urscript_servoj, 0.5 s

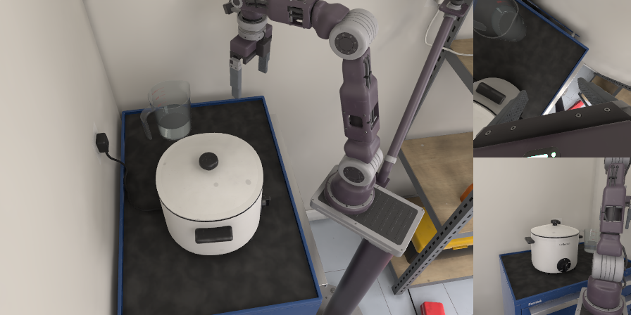R joints -3 12 0 85 0 83 3, 453 -28 224, 0 0 -100, 0 -100 0, 110. Camera 5 650 932, 36 -50 -79, -81 -59 0
servoj([-0.0527, 0.2092, 0.0015, 1.4900, -0.0004, 1.4424, 0.0542])
rq_move(0)

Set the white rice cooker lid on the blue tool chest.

servoj([-0.1126, 0.1347, 0.0469, 1.5199, 0.0052, 1.4485, 0.0542])
rq_move(81)
